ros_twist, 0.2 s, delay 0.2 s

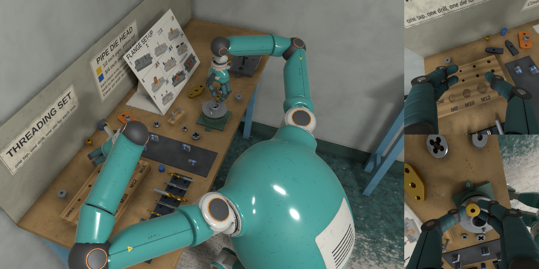R 460 -238 96, 0 0 -100, -100 -2 0, 19, tips 0 -18 145, 12 18 146, -12 18 147. L 470 299 202, 65 11 -75, 1 -99 -14, 48, tips 0 33 145, 12 -32 146, -12 -32 147. Base. Camera -173 567 980, 45 -50 -74, -74 -67 0

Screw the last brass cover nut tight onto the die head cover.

right_twist: {linear: {x: -0.002, y: -0.003, z: -0.001}, angular: {x: 0.03, y: 0.02, z: -2.11}}
right_gripper: {position: 0.004}
right_thumb: {thumb_x: 0.000, thumb_y: 0.000, thumb_z: 0.000}
right_index: {index_x: 0.000, index_y: 0.000, index_z: 0.000}
right_middle: {middle_x: 0.000, middle_y: 0.000, middle_z: 0.000}
left_twist: {linear: {x: 0.000, y: 0.000, z: 0.000}, angular: {x: 0.00, y: 0.00, z: 0.00}}
left_gripper: {position: 0.048}
left_thumb: {thumb_x: 0.000, thumb_y: 0.000, thumb_z: 0.000}
left_index: {index_x: 0.000, index_y: 0.000, index_z: 0.000}
left_middle: {middle_x: 0.000, middle_y: 0.000, middle_z: 0.000}
cmd_vel: {linear: {x: 0.000, y: 0.000}, angular: {z: 0.00}}
